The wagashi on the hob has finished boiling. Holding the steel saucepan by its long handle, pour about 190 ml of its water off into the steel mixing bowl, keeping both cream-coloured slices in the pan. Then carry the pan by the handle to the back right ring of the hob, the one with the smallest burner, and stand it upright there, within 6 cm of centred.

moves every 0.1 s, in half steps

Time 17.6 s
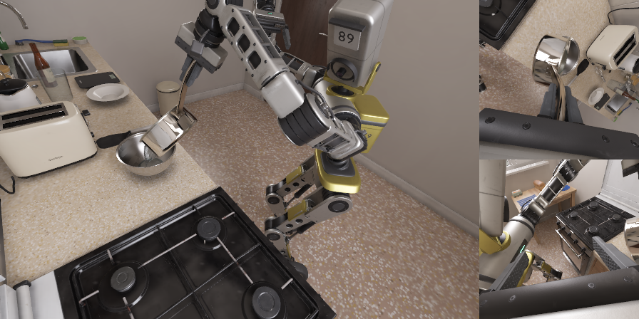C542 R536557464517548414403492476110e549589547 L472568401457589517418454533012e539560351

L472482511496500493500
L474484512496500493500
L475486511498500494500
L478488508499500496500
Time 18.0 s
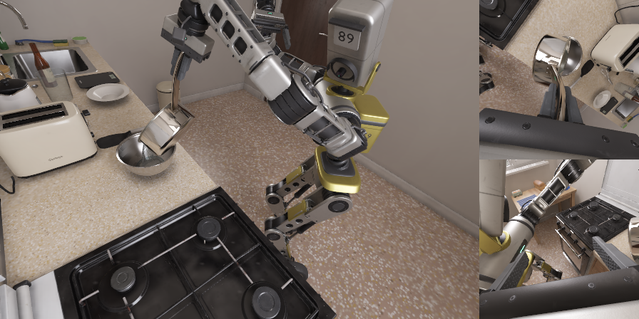C542 R536557464517548414403492476110e549589547 L466566403466593514414463535012e535556364

L483492507497498497500
L488492505499498498500
L493492504
hold
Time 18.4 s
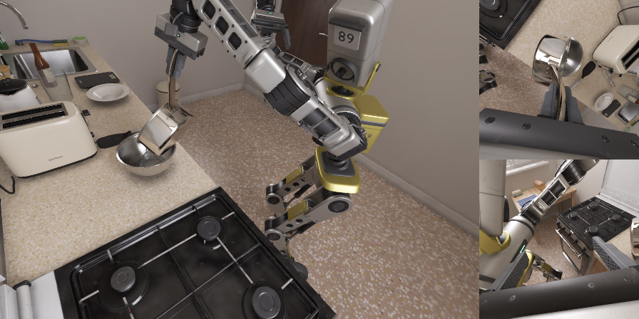C542 R536557464517548414403492476110e549589547 L462565404469594513412467535012e533555372

hold
hold
hold
hold
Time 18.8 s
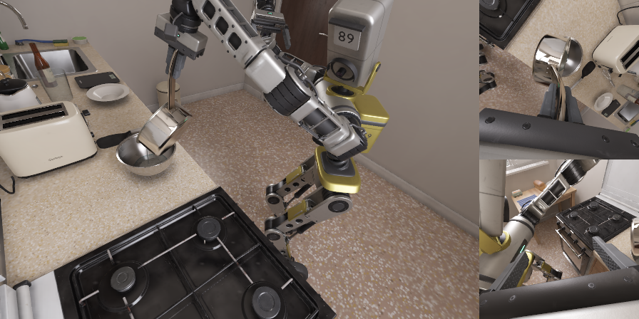C542 R536557464517548414403492476110e549589547 L462565404469594513413467535012e533555372

hold
hold
hold
hold
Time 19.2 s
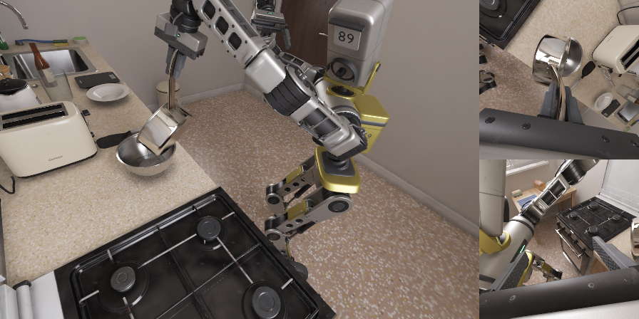C542 R536557464517548414403492476110e549589547 L462565404469594513413467535012e533555372

L498490501
hold
hold
hold
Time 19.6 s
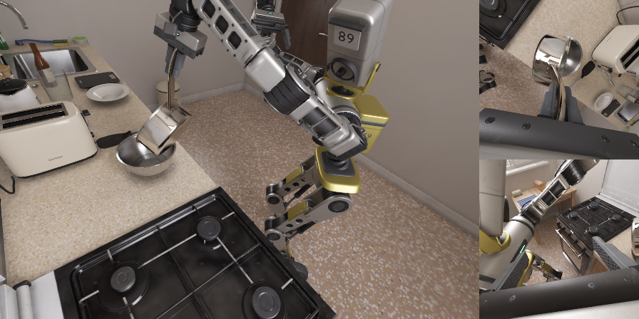C542 R536557464517548414403492476110e549589547 L462565405469594513413467535012e533555373

hold
hold
hold
hold
